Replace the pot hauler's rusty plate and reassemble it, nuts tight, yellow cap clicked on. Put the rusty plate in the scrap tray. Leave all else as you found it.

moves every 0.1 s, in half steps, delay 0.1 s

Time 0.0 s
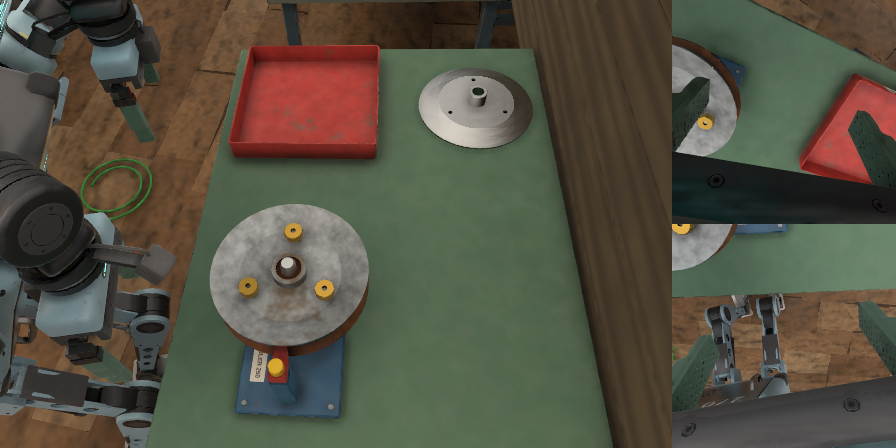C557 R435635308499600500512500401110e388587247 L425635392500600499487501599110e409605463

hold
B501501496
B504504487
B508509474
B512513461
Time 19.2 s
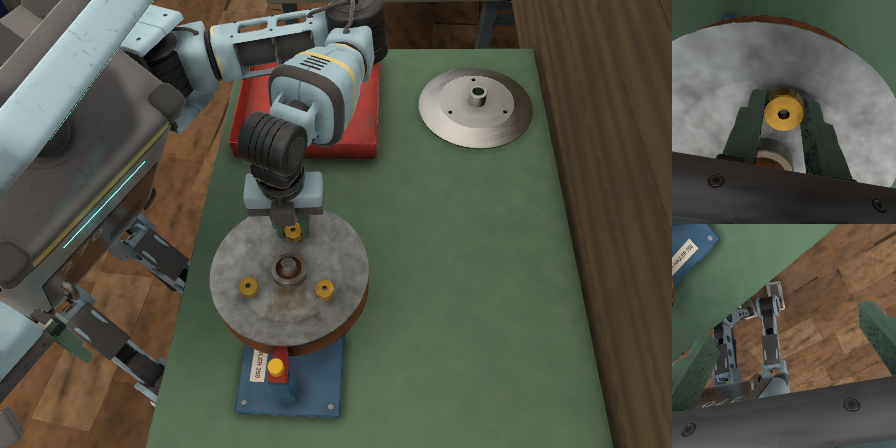C557 R418636286499600500450500413110e344588264 L473685368500600500598500517028e501641438

L500500500500386500500
L500500500500386500500
L500500500499388498500e499484502
L500500500499388498500
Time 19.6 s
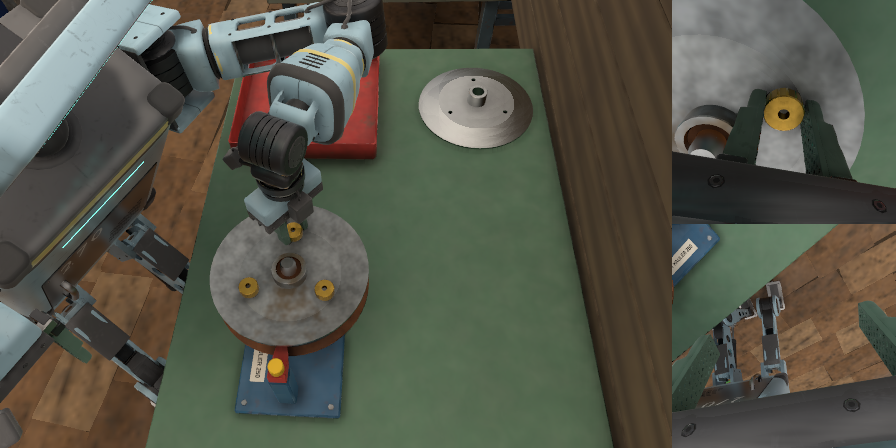C557 R417636286499600500450500413110e344587264 L473685368500600500553500585028e500639439

L500500500500386500500
L500500500500386500500e496482501
L500500500500388500500
L501500502500388500500
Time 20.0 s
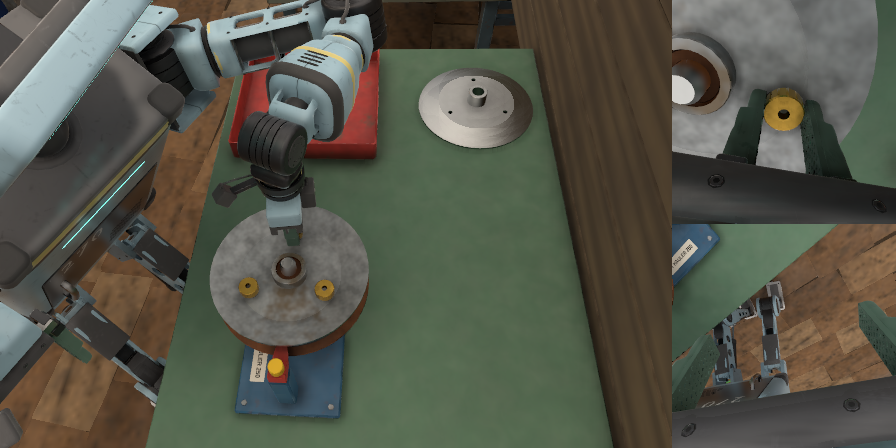C557 R418636286499600500450500413110e344588264 L472685368500600500471500596028e500636439

L501500502502386499500e498486499
L501500502502386499500
L501500502500388500500e496484499
L501500502500388500500
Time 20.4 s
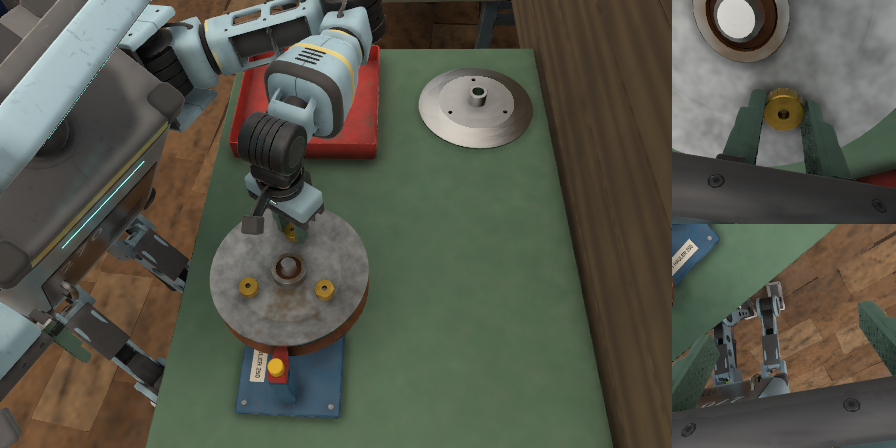C557 R417635286499600500451500413110e344587264 L473685367500600500409500542028e499633440

L501500502502386499500e497482503
L501500502502386499500
L499500502502388499500
L499500502500388500500e494480502
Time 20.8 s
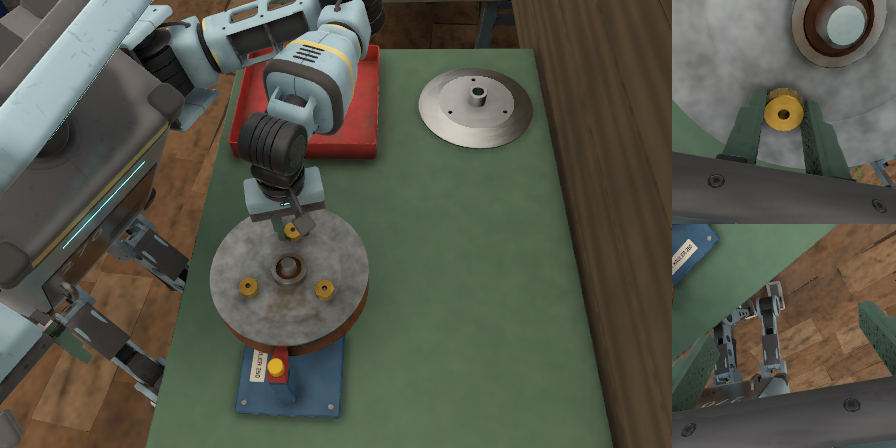C557 R418635286499600500450500413110e344587264 L473685367500600500413500451028e499630440

L499500502502386499500
L499500502502386499500
L499500502502388499500
L499500502502388499500e496482499
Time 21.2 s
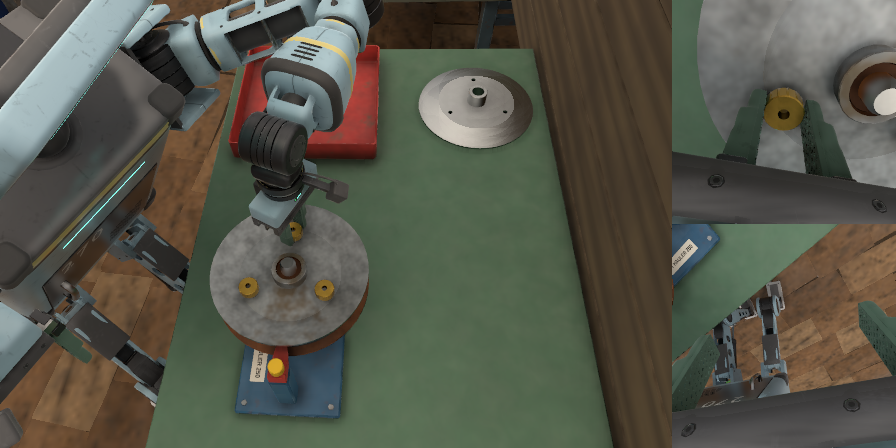C557 R418635286499600500451500413110e344587264 L473685367500600500480500402028e498626440

L499500502502388499500
L499500502502386499500e494478500
L499500502502394499500
L499502502502434499500
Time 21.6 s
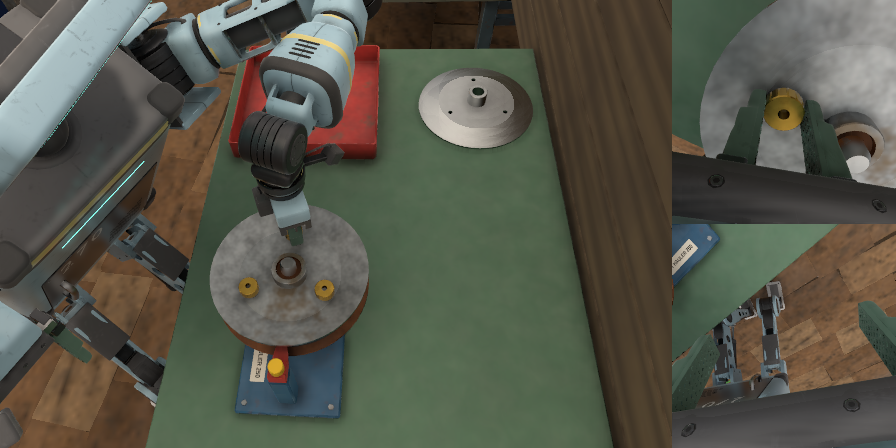C557 R418636286499600500450500413110e344587264 L473685367500600500551500414028e496622440

hold
hold
hold
L499502502500500500510
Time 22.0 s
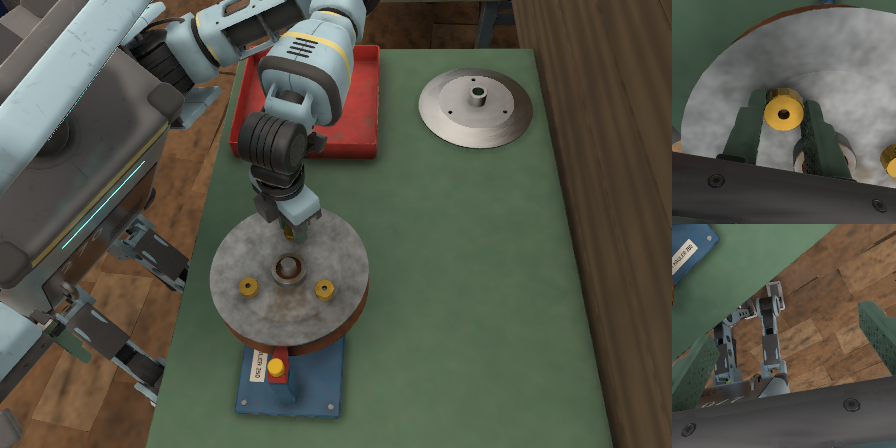C557 R418635286499600500450500413110e344587264 L473685367500600500566500425028e496622440

L499502502500500500509
L500500500
hold
L500500500500526500500
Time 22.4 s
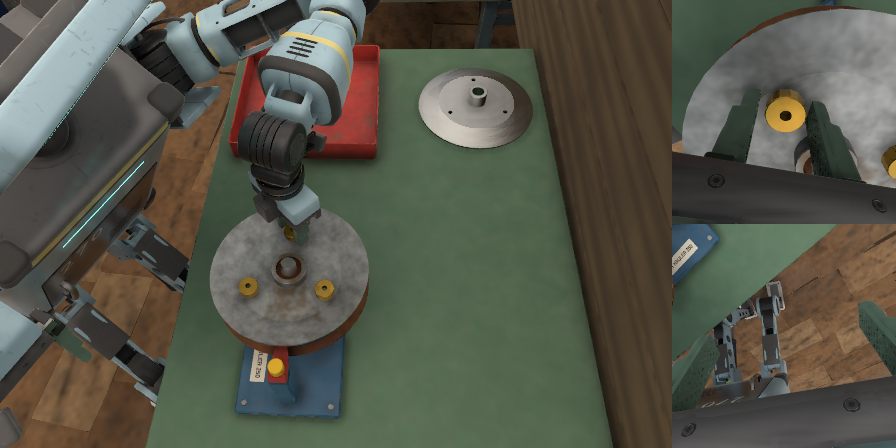C557 R417635286499600500451500413110e344587264 L472685368500600500566500425037e496622440

L500500500500570500500e502506499
L500500500500602500500
L500500500500612500500
L500500500502612501500
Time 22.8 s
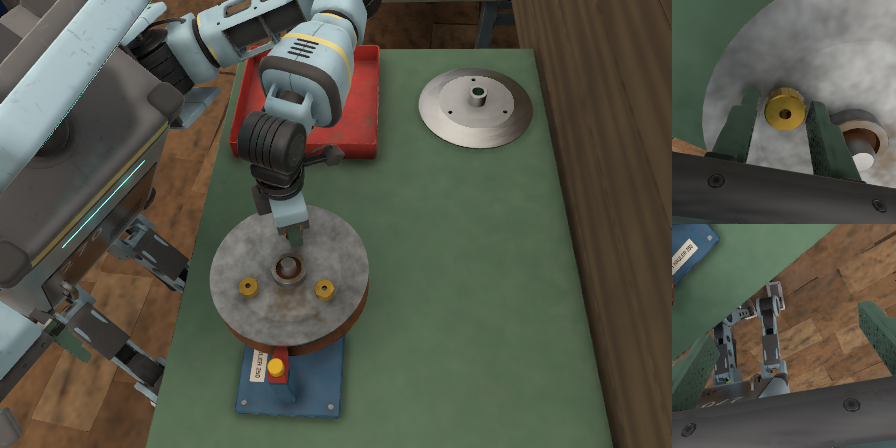C557 R417635286499600500450500413110e344587264 L472685368500600500507500400037e497625440

L500500500500612500500e503514497
L499500498500614500500
L500500500500614500500
L500500500500612500500e504516501
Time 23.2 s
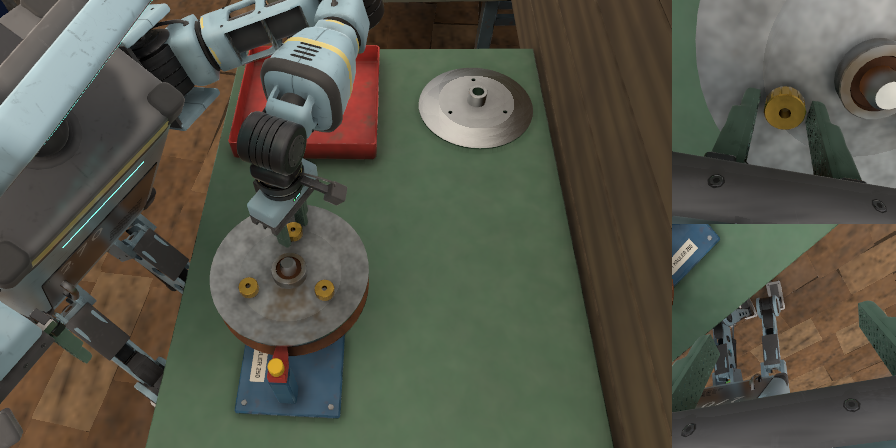C557 R417635286499600500450500413110e344587264 L472685368500600500429500429037e498629440

L500500500501612502500
L500500500501612502500e503514497
L500502500500612500500
L500500500498614501500
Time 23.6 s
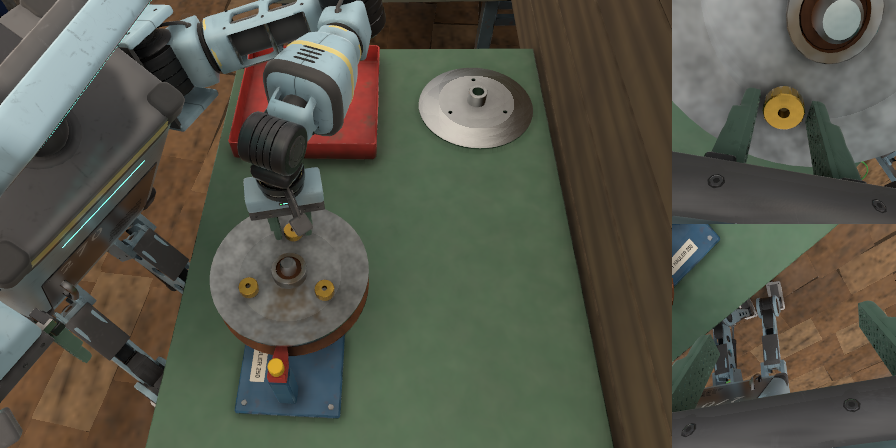C557 R418635286499600500451500413110e344587264 L473685368500600500400500505037e499632440

L500500500500614500500e501510498
L500500500500612500500
L499500498500612500500
L500500500501614502500e503516495
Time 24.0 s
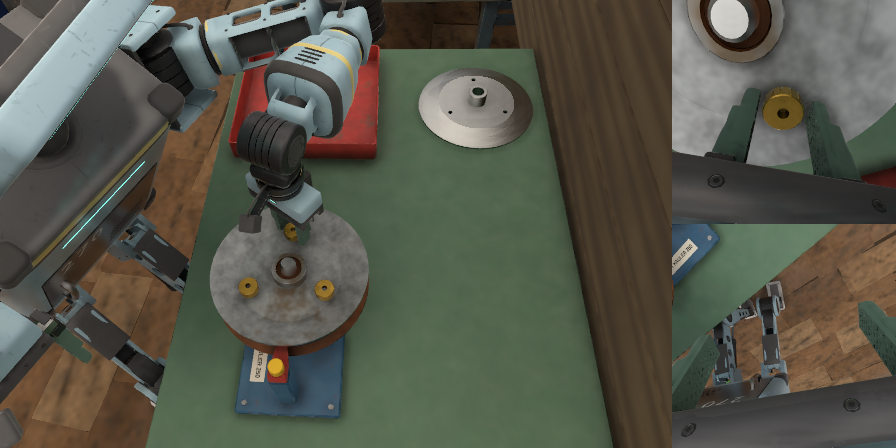C557 R417635286499600500450500413110e344587264 L473685368500600500438500578037e500635439

L500500500501614502500
L500500500500612500500e500508500
L500502500500612500500
L500498500500612500500
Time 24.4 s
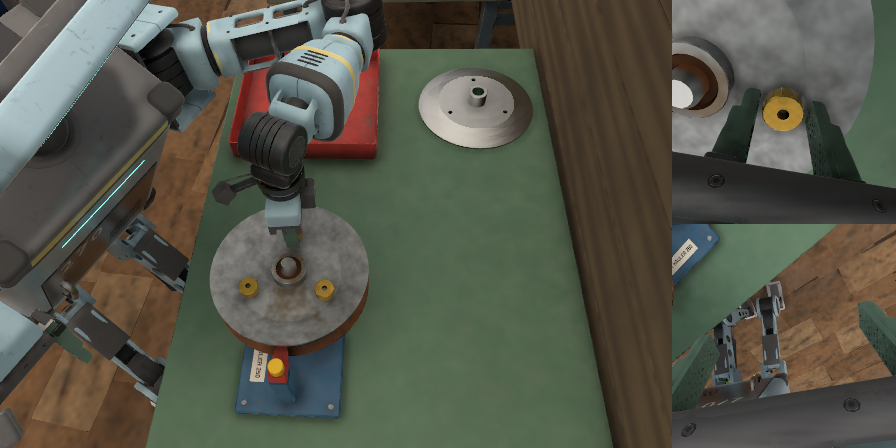C557 R418636286499600500450500413110e344588264 L473685368500600500517500598037e500638439

L500498500500612500500e501510498
L500502500500614500500
L500502500500614500500
L500500500500612500500e501512496
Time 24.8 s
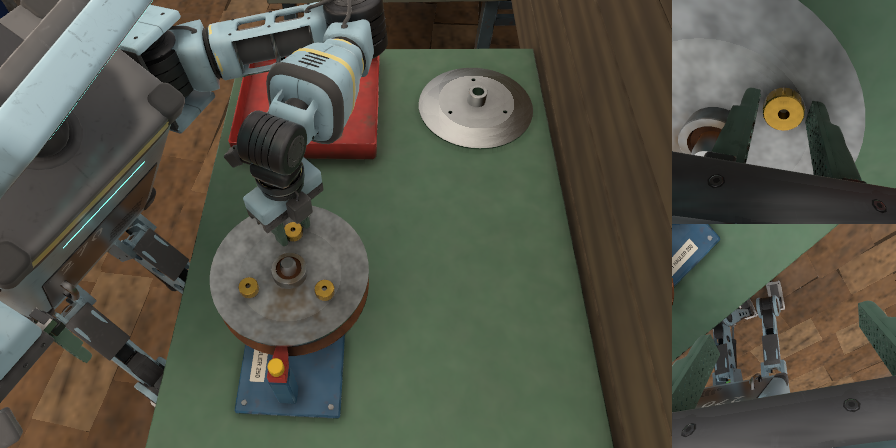C557 R418635286499600500451500413110e344587264 L473685368500600500585500552037e501641438

L500500500500612500500
L500500500500588500463
L500500500500542500500
L500500500500510500500
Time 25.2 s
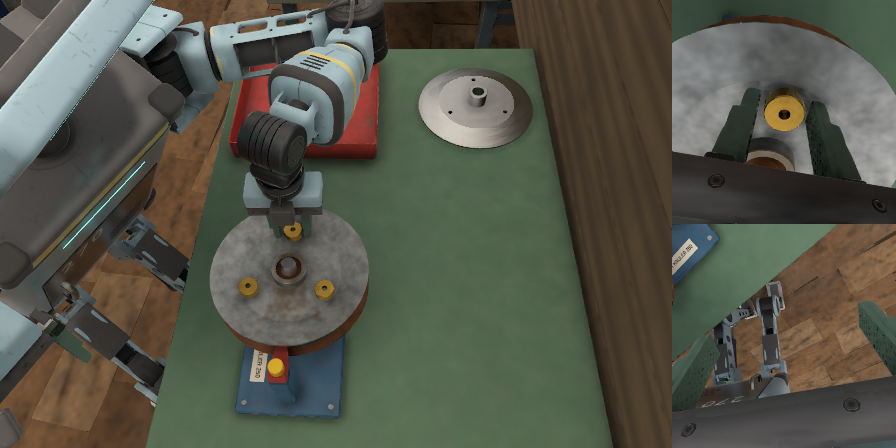C557 R418635286499600500451500413110e344587264 L473685368500600500600500494029e501643438

hold
L498500501500474500500e498488501
L498500501500430500500
L498500501500398500500
